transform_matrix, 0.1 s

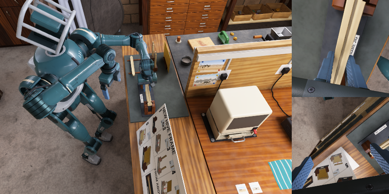R 388 -80 334, 0 0 -100, 0 100 0, 110. L 484 142 112, 1 1 -100, -88 -47 -1, 24. Base. Camera 745 -588 1045, -21 57 -79, 94 35 0
right matrix: -1.000 -0.001 0.000 0.388 -0.001 1.000 0.001 -0.080 0.000 0.001 -1.000 0.334; gripper: 0.110
left matrix: 0.467 -0.884 0.006 0.484 -0.884 -0.467 0.006 0.142 -0.002 -0.008 -1.000 0.112; gripper: 0.024
base: 0.000 0.000 0.000

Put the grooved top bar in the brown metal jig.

right matrix: -1.000 -0.001 0.000 0.389 -0.001 1.000 0.001 -0.080 0.000 0.001 -1.000 0.334
left matrix: 0.467 -0.884 0.006 0.484 -0.884 -0.467 0.005 0.142 -0.002 -0.007 -1.000 0.088; gripper: 0.000
